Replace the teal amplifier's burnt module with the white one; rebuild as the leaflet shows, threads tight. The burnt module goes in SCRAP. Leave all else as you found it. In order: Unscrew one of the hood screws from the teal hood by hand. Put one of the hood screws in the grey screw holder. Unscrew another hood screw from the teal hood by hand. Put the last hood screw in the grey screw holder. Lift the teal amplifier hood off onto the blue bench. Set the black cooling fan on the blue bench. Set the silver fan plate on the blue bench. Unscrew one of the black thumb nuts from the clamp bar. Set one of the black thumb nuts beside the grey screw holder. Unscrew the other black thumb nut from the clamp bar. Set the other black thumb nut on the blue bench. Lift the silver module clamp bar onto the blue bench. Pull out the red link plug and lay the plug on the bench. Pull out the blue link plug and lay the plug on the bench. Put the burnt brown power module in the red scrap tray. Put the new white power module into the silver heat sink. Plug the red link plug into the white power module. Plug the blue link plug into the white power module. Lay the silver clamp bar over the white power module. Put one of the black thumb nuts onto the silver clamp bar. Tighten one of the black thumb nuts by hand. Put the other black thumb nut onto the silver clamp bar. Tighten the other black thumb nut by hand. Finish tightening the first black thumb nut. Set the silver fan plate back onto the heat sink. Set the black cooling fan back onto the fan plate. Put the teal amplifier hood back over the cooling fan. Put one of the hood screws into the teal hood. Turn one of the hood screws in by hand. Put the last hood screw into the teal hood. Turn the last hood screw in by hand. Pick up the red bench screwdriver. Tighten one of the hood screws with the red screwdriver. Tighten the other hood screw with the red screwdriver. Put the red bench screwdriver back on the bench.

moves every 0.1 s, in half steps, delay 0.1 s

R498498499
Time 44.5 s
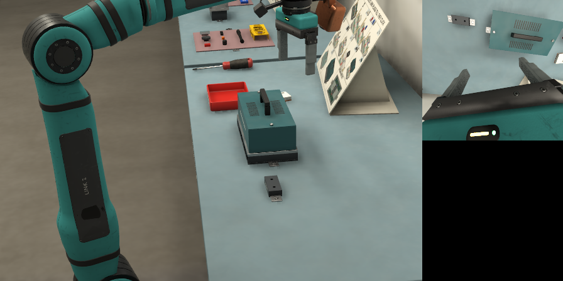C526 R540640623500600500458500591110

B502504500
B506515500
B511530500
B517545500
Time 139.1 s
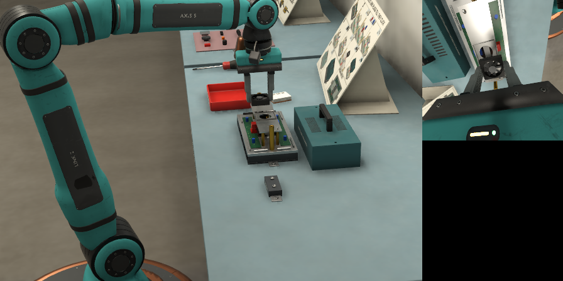C526 R519673656500600499400500493045

R438504615
R439508613
R444514607
R452526590
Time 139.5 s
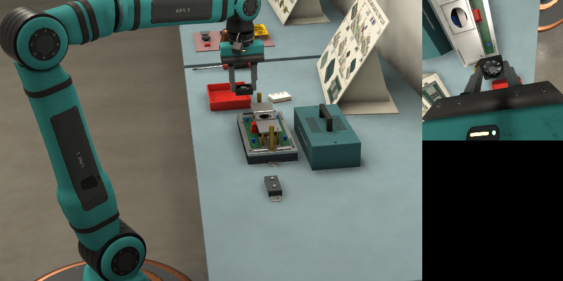C526 R509673675500600499400500493045

R463540569
R476560540
R488574517
R497584503
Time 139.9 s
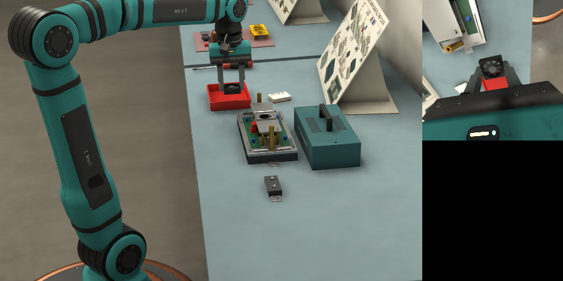C526 R502680689500600499400500493045

R498582499
R498570499
R498552499
R498532499
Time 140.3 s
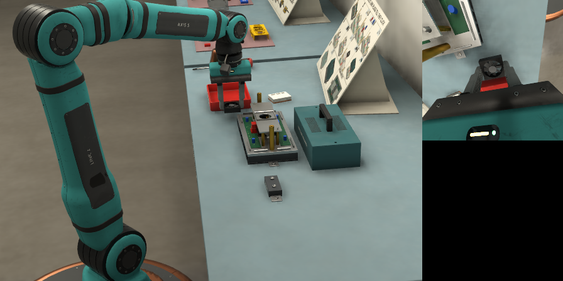C526 R502694689500600500400500493045

R498516499
R498506499
R498502499500500500516
hold
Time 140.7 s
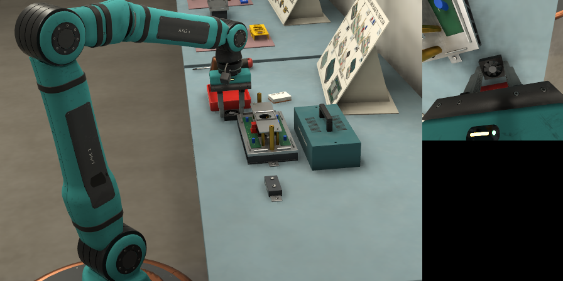C526 R502699689500600500400500493045

hold
hold
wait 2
R499474497
R499450497
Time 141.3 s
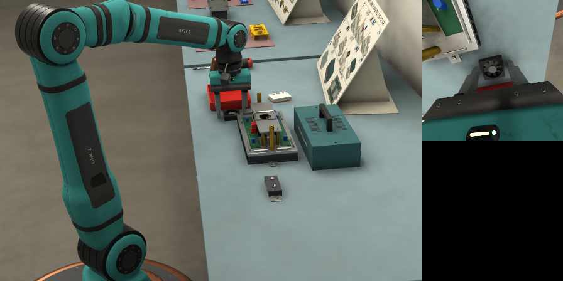C526 R502699689500600500400500493061

R499424497
R499414497
R502410495
R506414485500500500510
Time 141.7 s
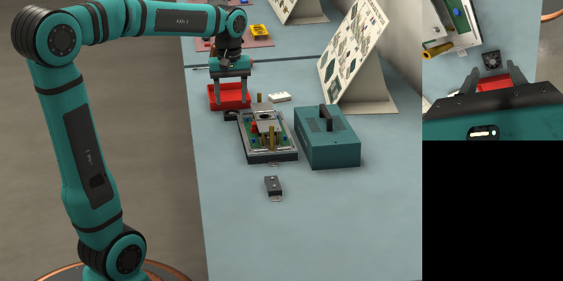C526 R502687689500600500400500493061

R517430462
R530448437
R545466408
R554476393
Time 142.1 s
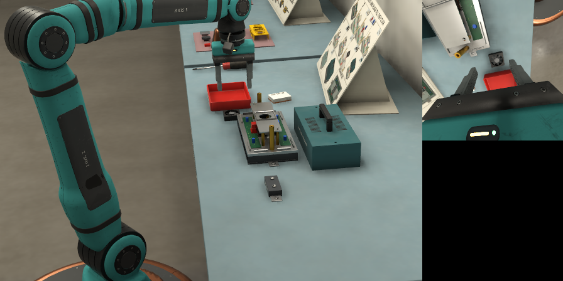C526 R506675682500600500400500493071

R559482382
R560486380
R558492383
R552500392
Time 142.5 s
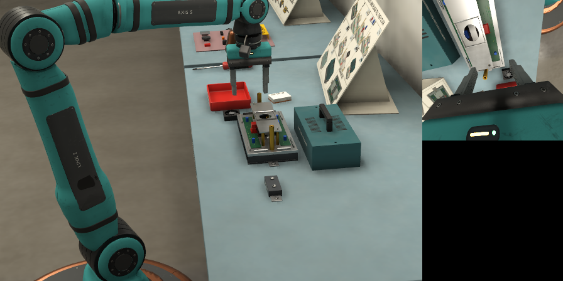C526 R516672663500600501400500493071

R539508417
R527516444
R513516471
R506512485
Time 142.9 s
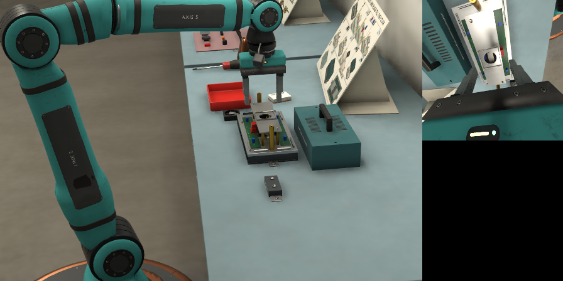C526 R522674649500600501400500493071

R501506492
hold
hold
hold
